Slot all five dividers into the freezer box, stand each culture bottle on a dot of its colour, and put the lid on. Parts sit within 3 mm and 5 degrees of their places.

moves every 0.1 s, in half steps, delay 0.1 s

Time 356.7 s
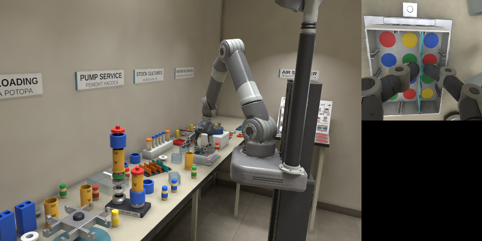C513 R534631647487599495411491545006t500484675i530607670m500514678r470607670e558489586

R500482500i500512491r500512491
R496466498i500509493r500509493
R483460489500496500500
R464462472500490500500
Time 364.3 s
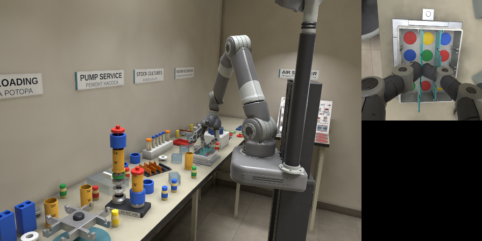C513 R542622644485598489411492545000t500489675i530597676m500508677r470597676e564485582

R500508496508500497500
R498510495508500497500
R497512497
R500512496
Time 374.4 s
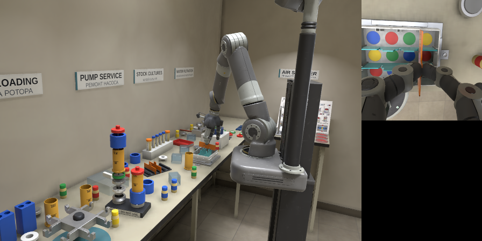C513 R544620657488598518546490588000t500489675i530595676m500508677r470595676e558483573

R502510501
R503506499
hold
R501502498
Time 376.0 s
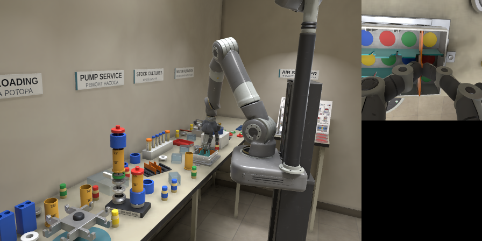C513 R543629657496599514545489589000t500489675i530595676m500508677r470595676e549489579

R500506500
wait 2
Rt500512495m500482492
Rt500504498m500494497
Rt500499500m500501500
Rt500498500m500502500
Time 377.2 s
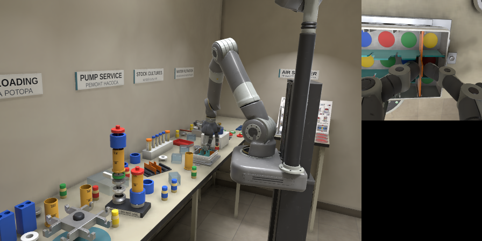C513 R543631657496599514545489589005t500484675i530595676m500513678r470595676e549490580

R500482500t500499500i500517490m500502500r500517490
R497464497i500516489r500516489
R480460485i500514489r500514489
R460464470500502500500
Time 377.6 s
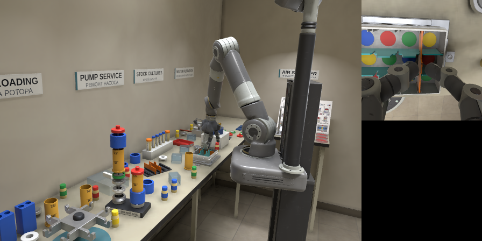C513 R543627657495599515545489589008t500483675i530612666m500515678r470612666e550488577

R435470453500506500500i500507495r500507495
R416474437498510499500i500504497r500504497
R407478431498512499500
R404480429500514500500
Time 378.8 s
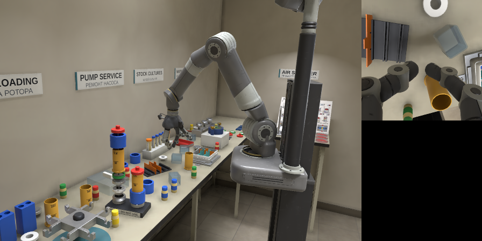C513 R488615614500599514569490572009t500483675i530623659m500515678r470623659e538487543

R410528434499510502500
R420526443499508502500
R441518456
R462512471
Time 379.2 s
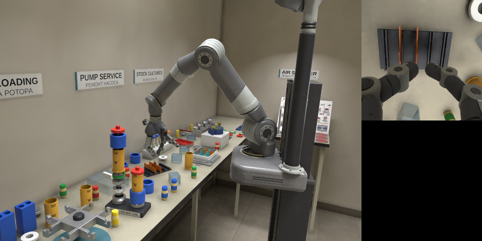C513 R468620600501599514575490565009t500483675i530623659m500515678r470623659e527495534

R482506486
hold
hold
hold
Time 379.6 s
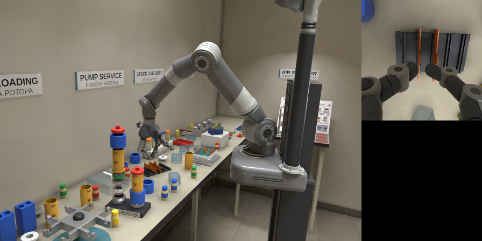C513 R463622595500599514575490565009t500483675i530623659m500515678r470623659e524498532

R500522500
R503544499
R502550501
R502542501
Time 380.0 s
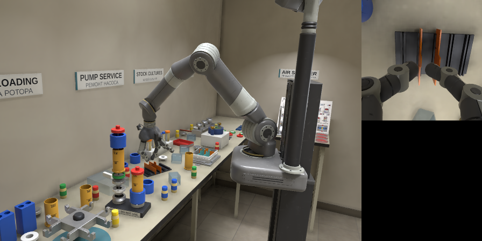C513 R463627595500599514575491565009t500483675i530623659m500515678r470623659e522500532

R502524501
hold
hold
hold
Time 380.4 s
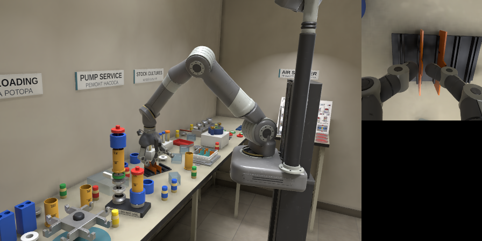C513 R463633595500599514575491565009t500483675i530623659m500515678r470623659e519502533

hold
Rt500504500i500502498m500495500r500502498
hold
hold
Rt500504500m500495500r500502498
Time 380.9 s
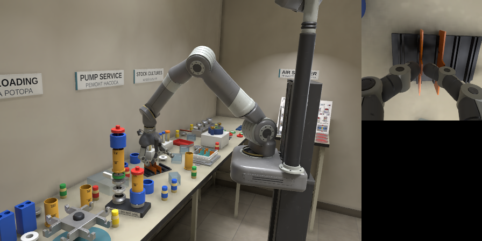C513 R463633595500599514575491565002t500486675i530622659m500511678r470622659e519502533

Rm500496500
Rt500499501m500499500
Rt500505498i500501499m500491496r500501499
Rt500511494i500497502m500482490r500498502
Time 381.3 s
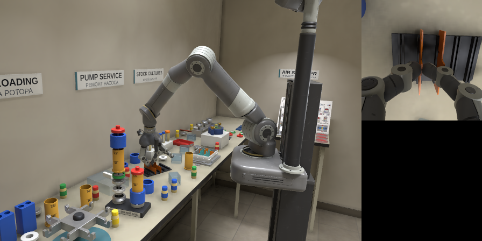C513 R463632595500599514575491565000t500487676i530622659m500510679r470622660e519502533

Rt500516492i500494505m500475486r500494505
Ri500492506m500477487r500492506
Rt500515493i500494504m500477488r500492506
Ri500496503r500493505
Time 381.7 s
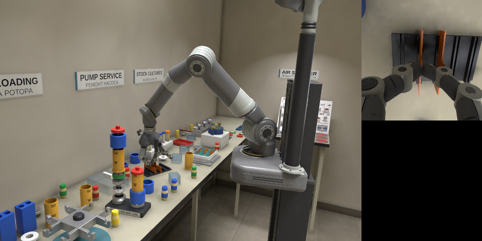C513 R463633595500599514575491565000t500489675i530612668m500508677r470614666e519502533

Ri500499501
Ri500501499
R500488500
R500468500
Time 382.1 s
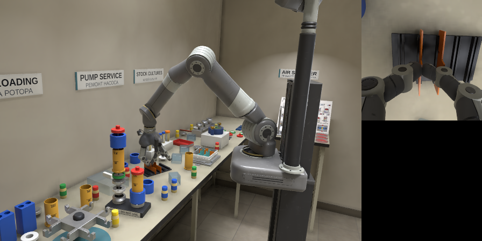C513 R463632595500599514575491565000t500489675i530608670m500508677r470606671e519502533

R504448502i500497502r500502499
R508434506i500495503
R527426518500496500500
R555426538500492500500
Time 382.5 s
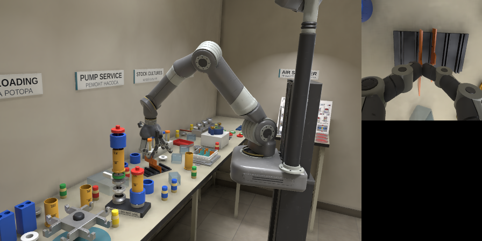C513 R465620596499599514575491566000t500489675i530605672m500508677r470607671e525497532

R579436555502490501500
R593452563502486501500i500498501
R596466566502484501500
R599476570502484501500
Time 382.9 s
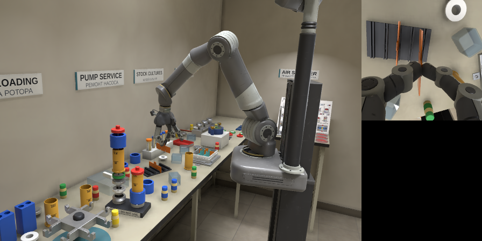C513 R482607609497599515568491572000t500489675i530602673m500508677r470608670e541486538

R599486570504484502500
R599494570503484503500i500498501
R600504568501484503500
R601512568502486501500
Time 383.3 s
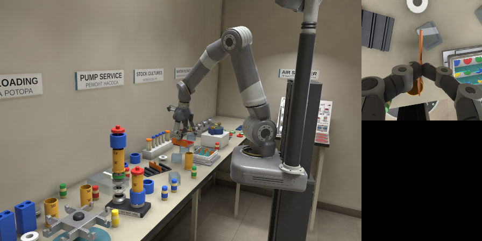C513 R504605625492598516559492581000t500489675i530601674m500508677r470608670e555480547

R599518565504486502500
R594522561504486502500
R590528559502486501500
R586532558502490501500
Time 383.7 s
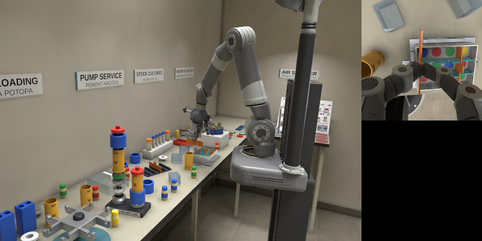C513 R526609639488598516549491587000t500489675i530600674m500508677r470608670e561478555

R576536547502494501500
R550534530
R526528515
R508514506
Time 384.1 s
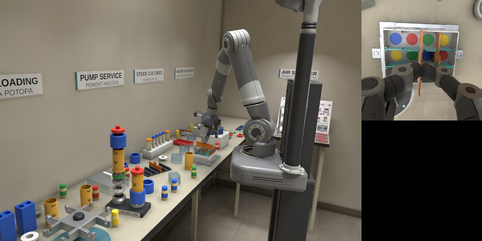C513 R540617648487598516546492589000t500489675i530600674m500508677r470608670e559481565

hold
hold
hold
R500508500
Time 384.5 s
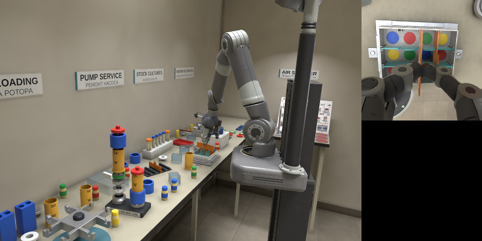C513 R540618649487598516546491588000t500489675i530600674m500508677r470608670e558482566

R500516500503498499500
R498516499
R500512500
R500510500
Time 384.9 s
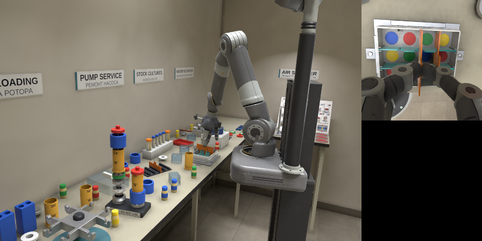C513 R540621649488598517545490589000t500489675i530600674m500508677r470608670e556482568

R500508500
R503504499
hold
R501502498498502495500
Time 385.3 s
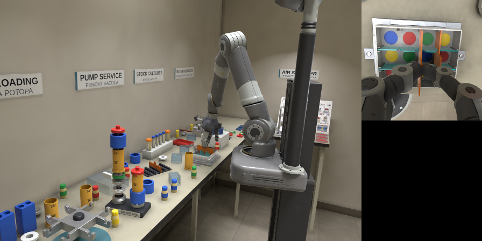C513 R540622648488598517545490589000t500489675i530600674m500508677r470608670e556483569

R497506501495502491500
R495508502496500490500
R497508503496500490500
R495510502
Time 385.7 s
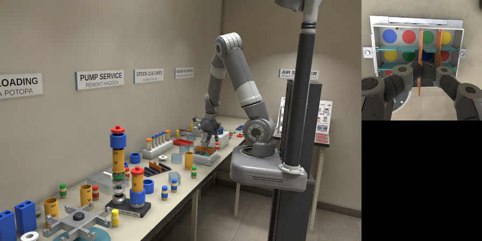C513 R540623649494599515545489589000t500489675i530600674m500508677r470608670e551485569

R497514501
R500516500
R500516500
R500516500
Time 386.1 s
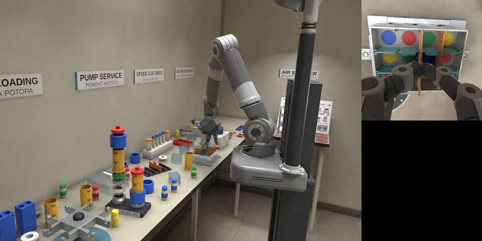C513 R540626649495599514545490589000t500489675i530600674m500508677r470608670e548487571

R500516500
R500516500
R500512500
R498506499
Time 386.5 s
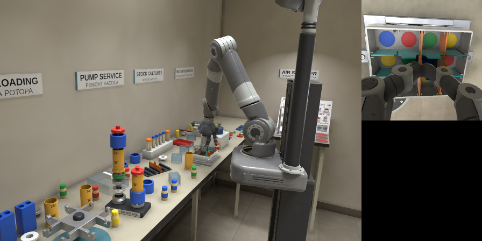C513 R540630649495599514545490589000t500489675i530600674m500508677r470608670e546488573

hold
hold
R500502500
Rt500512495i500499500m500483492
Rt500504499m500494498
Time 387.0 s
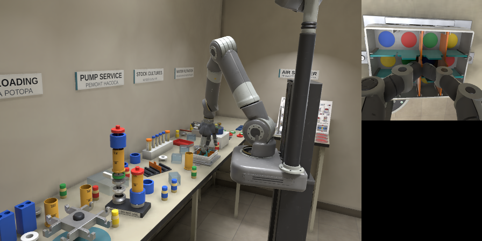C513 R539630649495599514545489589000t500489675i530600675m500508677r470608670e546488574

Rt500499500i500501500m500501500
Rt500498500i500501500m500502500
Rt500496500m500503500
hold
Rt500497500
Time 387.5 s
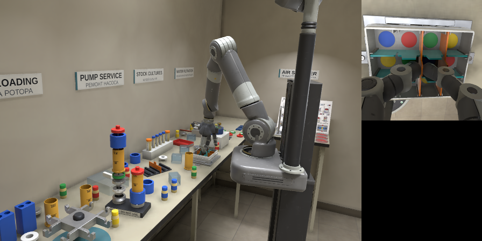C513 R539631649495599514545490589001t500487675i530600675m500511678r470608670e546488574

Ri500509494m500503500r500506496
R500496500i500516489r500508494
R500480500t500499500i500518488m500503500r500512491
R496466498t500499501i500515489r500511491
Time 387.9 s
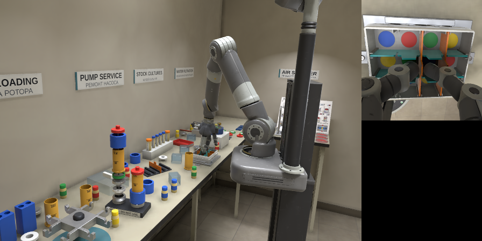C513 R539630649495599514545490589006t500484675i530607670m500513678r470612667e546488573

R483460489t500499501i500510492r500509493
R464462476500502500500i500506495r500505495
R439466459498506499500t500499500
R419468444498512499500i500502498r500503498
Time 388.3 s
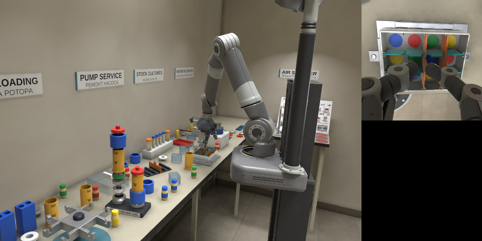C513 R535622646495599514545489588009t500483676i530622659m500515678r470623659e549485566

R406472439500516500500r500503497
R403480436500518500500r500505496
R401488435498518499500i500504497r500502498
R401496435497518501500
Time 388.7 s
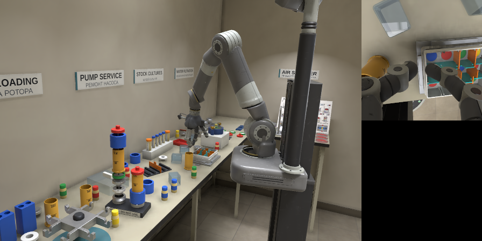C513 R516616633497599515555490583010t500482676i530621660m500515678r470623658e546484553

R401504435499518502500i500504497e454522448
R403510436499518502500i500501499
R401516435500518500500
R405518436500518500500
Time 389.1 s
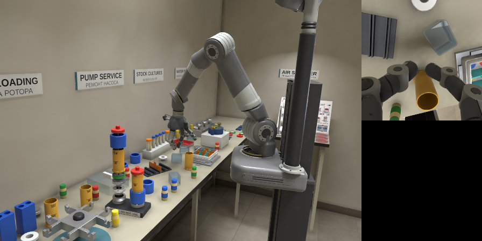C513 R494617618499599514567490574010t500482676i530626656m500515678r470625657e536488541

R410520441497514501500i500502498
R420518447499510502500
R439514459
R460508472
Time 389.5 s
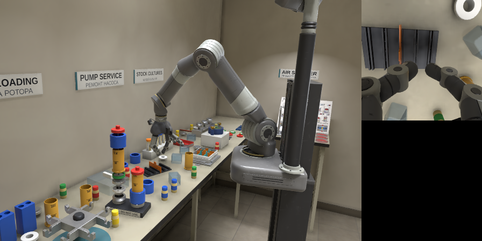C513 R474621604501599514575490566010t500482676i530623659m500515678r470625657e525497531

R481504488
hold
R502500501497500501500
hold
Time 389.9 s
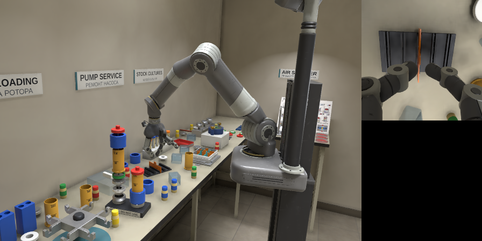C513 R469622601500599514575490565010t500482676i530623659m500515678r470625657e523499529

hold
R501522498
R501546498
R500550500
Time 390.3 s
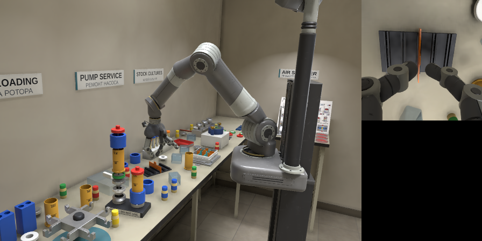C513 R469624600500599513575491565010t500482676i530623659m500515678r470625657e522500530

R501542498
R503522499
R500506500502500501500
hold
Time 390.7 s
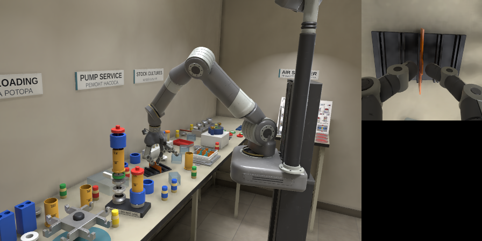C513 R469633600500599513575491565010t500482676i530623659m500515678r470625657e518503531

R500500500
Rt500504500i500502498m500497500
Rt500505500m500496500
hold
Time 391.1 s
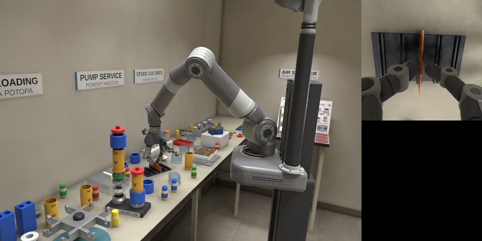C513 R469633600500599514575491565007t500483676i530623659m500514678r470625657e518503530

Rt500505500m500496500
Rt500505500m500496500
Rm500496500
Rt500502499i500502498m500496498
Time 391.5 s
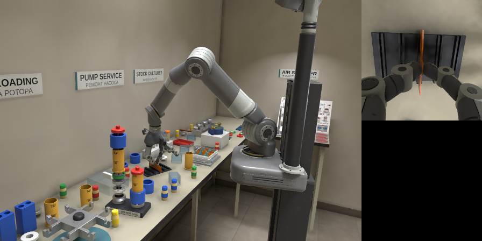C513 R469633600500599514575491565000t500488676i530622659m500511678r470625657e518503530

Rt500508496i500499501m500486493r500494505
Rt500514493i500495504m500477488r500493506
Rt500516492i500492506m500476487r500493506
Ri500491507m500476487r500492506
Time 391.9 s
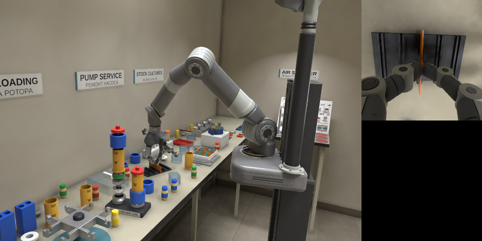C513 R469633600500599514575491565000t500489675i530619662m500509677r470620661e518503530

Ri500492506m500476488r500492506
Ri500492505r500492506
Ri500494504r500492505
R500496500i500495503r500492505
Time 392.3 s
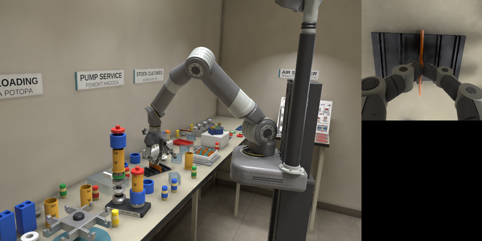C513 R469633600500599514575491565000t500490675i530608670m500509677r470611668e518503530

R500478500i500494503r500492505
R502458501i500495503r500492505
R507452503
R517452511i500496502
